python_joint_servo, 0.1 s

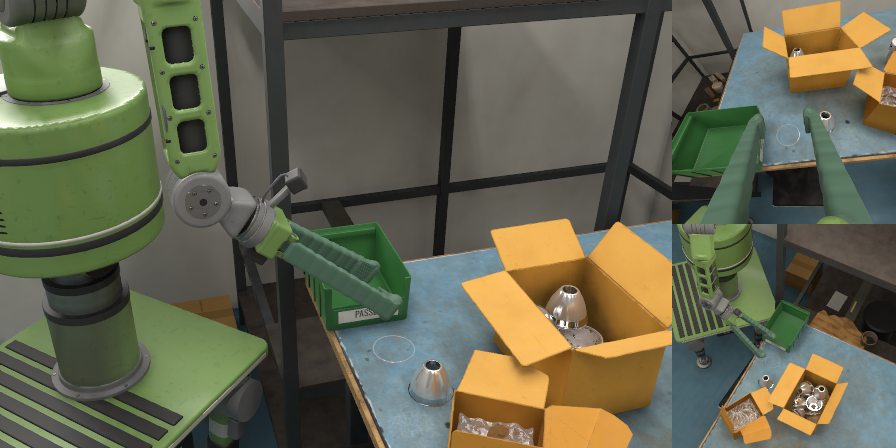R joints 109 60 115 111 49 6, 102 -598 130, 57 -54 -63, -69 -72 -1, 77. Torso joints 102. Camera -699 -991 729, 76 44 -48, 49 -87 -1
arm.servo_j([1.904, 1.050, 2.011, 1.936, 0.864, 0.107])
arm.gripper.move(0.077)
torso.move(0.102)

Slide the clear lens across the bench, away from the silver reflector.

arm.servo_j([1.826, 1.076, 1.943, 1.985, 0.754, 0.150])
arm.gripper.move(0.037)
